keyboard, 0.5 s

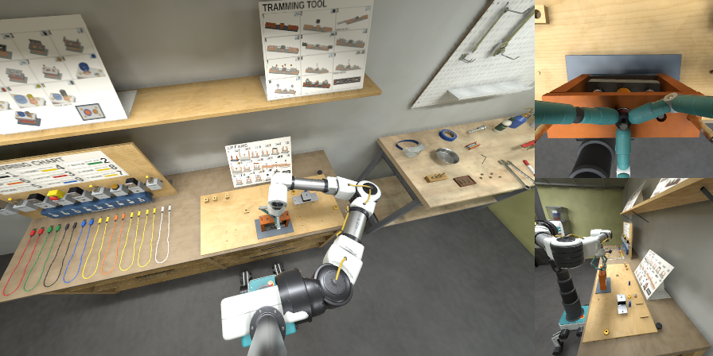R 37 941 339, -1 100 4, 95 2 -32, 11, tips 0 -12 166, 10 6 167, -10 5 167. Base. Camera 1088, 0 84 54, 100 0 0

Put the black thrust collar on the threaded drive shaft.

> z3 thumb 0 -7 3 index 8 4 3 middle -6 5 4
